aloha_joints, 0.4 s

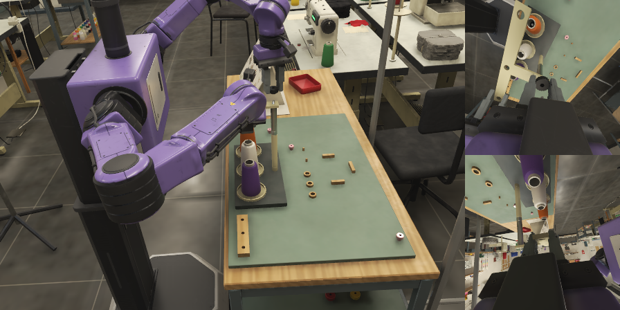R joints 120 74 66 136 113 55 -56, 368 -89 1065, 3 74 -67, -100 3 -1, 26. L joints 128 20 71 94 94 101 -41, 453 20 1108, 0 0 -100, 97 23 0, 28. Torso joints 756. Base. Camera 343 -995 1589, -2 82 -57, 100 -3 -8
[2.234, 0.341, 1.234, 1.648, 1.638, 1.763, -0.720, 0.30, 2.094, 1.290, 1.149, 2.365, 1.973, 0.955, -0.970, 0.27, 0.756, 0.000, 0.000, 0.000]

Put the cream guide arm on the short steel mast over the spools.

[2.227, 0.321, 1.240, 1.634, 1.641, 1.760, -0.702, 0.00, 2.094, 1.291, 1.148, 2.365, 1.973, 0.956, -0.971, 0.00, 0.756, 0.000, 0.000, 0.000]
